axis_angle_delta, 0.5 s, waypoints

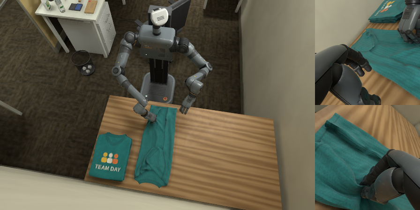R 624 60 32, 0 0 -100, 18 98 0, 0, tips 15 38 125, 24 51 125, 6 53 125, -13 47 121. L 545 305 195, 10 -4 -99, -92 39 -11, 52, tips 17 -13 124, 27 -80 125, 6 -81 124, -16 -81 121. Base. Camera 1164 199 1557, -41 -7 -91, -17 99 0

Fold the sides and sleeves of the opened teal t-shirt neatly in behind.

right position: 0.0 -0.2 -0.1; thumb: 0.7 3.8 -1.9; index: -0.2 -2.3 -1.1; middle: 0.0 -1.1 -0.6; ring: -0.1 0.0 0.0
left gripper: 5.2; thumb: 0.0 0.0 0.0; index: 0.0 0.0 0.0; middle: 0.0 0.0 0.0; ring: 0.0 0.0 0.0
base: 0.0 0.0 0.0
